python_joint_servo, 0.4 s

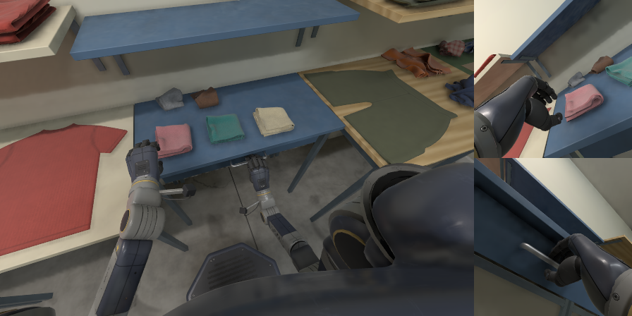R joints -8 -8 6 56 2 67 -1, 478 -199 709, 98 0 -21, 21 0 98, 24, tips 15 28 124, 21 66 125, 4 67 125, -13 67 121, -27 71 110. L joints -71 -16 39 127 -39 -50 45, 470 117 901, 67 0 -74, -74 1 -67, 30, tips 15 -24 124, 21 -70 125, 4 -69 125, -12 -70 121, -27 -71 109. Torso joints 502. Base. Head -18 56. Camera 99 -22 1351, 53 -17 -83, -31 -95 0
right.servo_j([-0.143, -0.148, 0.113, 0.979, 0.043, 1.178, -0.016])
right.gripper.move(0.024)
right.move_thumb(0.015, 0.028, 0.124)
right.move_index(0.021, 0.066, 0.125)
right.move_middle(0.004, 0.067, 0.125)
right.move_ring(-0.013, 0.067, 0.121)
right.move_little(-0.027, 0.071, 0.110)
left.servo_j([-1.237, -0.273, 0.685, 2.216, -0.688, -0.878, 0.789])
left.gripper.move(0.030)
left.move_thumb(0.015, -0.024, 0.124)
left.move_index(0.021, -0.070, 0.125)
left.move_middle(0.004, -0.069, 0.125)
left.move_ring(-0.012, -0.070, 0.121)
left.move_little(-0.027, -0.071, 0.109)
torso.move(0.502)
base.move(0.000, 0.000, 0.000)
head.move(-0.315, 0.976)

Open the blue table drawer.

right.gripper.move(0.010)
right.move_thumb(0.015, 0.034, 0.124)
right.move_index(0.021, 0.058, 0.125)
right.move_middle(0.004, 0.059, 0.125)
right.move_ring(-0.013, 0.059, 0.121)
right.move_little(-0.028, 0.062, 0.109)
left.move_middle(0.004, -0.070, 0.125)
head.move(-0.312, 0.975)
